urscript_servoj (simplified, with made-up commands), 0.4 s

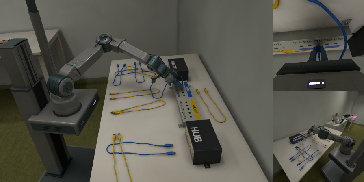R joints -68 71 -78 99 -71 -46 123, 700 229 62, 67 14 -73, -21 98 0, 13. Torso joints 409. Base. Camera 752 -987 816, -22 81 -54, 97 21 -8
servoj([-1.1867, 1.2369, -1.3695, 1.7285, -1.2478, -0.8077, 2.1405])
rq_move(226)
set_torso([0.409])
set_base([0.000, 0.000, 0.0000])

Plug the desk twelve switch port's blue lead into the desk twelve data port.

servoj([-1.1691, 1.2557, -1.3443, 1.7042, -1.2671, -0.8050, 2.1625])
rq_move(255)
set_torso([0.408])
